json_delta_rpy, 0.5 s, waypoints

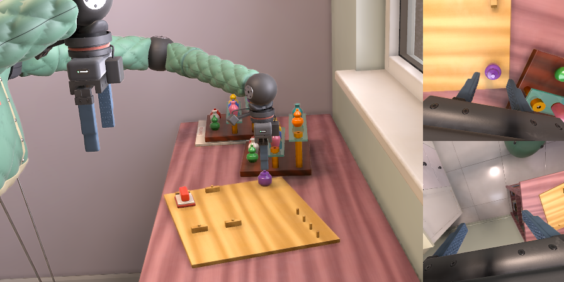R 524 -525 1180, 0 0 -100, 0 100 0, 110. L 793 213 841, 0 0 -100, 2 100 0, 54. Base. Camera 755 -1462 1463, -6 95 -31, 100 4 -7

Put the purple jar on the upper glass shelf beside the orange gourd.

{"right": {"position": {"x": -0.1, "y": -0.7, "z": -0.3}}, "left": {"position": {"x": -0.8, "y": -1.8, "z": -48.9}}, "base": {"forward": 0.0, "left": -0.1, "turn_left": 0.0}}
